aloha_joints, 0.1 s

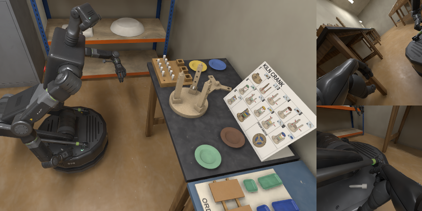R joints -34 13 9 70 109 -54 -107, -28 -217 280, -23 48 -85, 90 44 0, 87, tips 21 -29 115, 22 102 125, 6 43 74, -9 40 66, -21 40 59. L joints 12 41 3 77 110 -80 -104, 399 323 451, 12 -46 -88, -22 85 -47, 21, tips 15 -29 125, 23 -65 125, 6 -65 125, -10 -40 66, -21 -39 59. Torso joints 76. Base. Camera 305 -1085 1669, 21 65 -73, 97 -20 11
[0.202, 0.712, 0.046, 1.347, 1.921, -1.389, -1.816, 0.22, 0.015, -0.029, 0.125, 0.023, -0.065, 0.125, 0.006, -0.065, 0.125, -0.010, -0.040, 0.066, -0.021, -0.039, 0.059, -0.595, 0.219, 0.160, 1.224, 1.899, -0.938, -1.876, 0.90, 0.021, -0.029, 0.115, 0.022, 0.102, 0.125, 0.006, 0.043, 0.074, -0.009, 0.040, 0.066, -0.021, 0.040, 0.059, 0.076, 0.000, 0.000, 0.000]

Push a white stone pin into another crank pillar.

[0.202, 0.712, 0.046, 1.347, 1.921, -1.389, -1.816, 0.22, 0.015, -0.029, 0.125, 0.023, -0.065, 0.125, 0.006, -0.065, 0.126, -0.010, -0.039, 0.066, -0.021, -0.039, 0.059, -0.592, 0.215, 0.158, 1.219, 1.897, -0.936, -1.879, 0.93, 0.021, -0.029, 0.115, 0.023, 0.108, 0.123, 0.006, 0.043, 0.074, -0.009, 0.040, 0.066, -0.021, 0.040, 0.058, 0.076, 0.000, 0.000, 0.000]
